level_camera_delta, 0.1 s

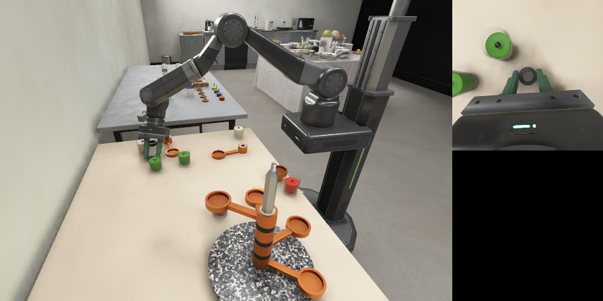R -290 485 757, -10 87 -49, -98 0 19, 37. Camera 502, 0 51 86, 100 0 0

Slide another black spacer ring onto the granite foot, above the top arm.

R500474500500500500487
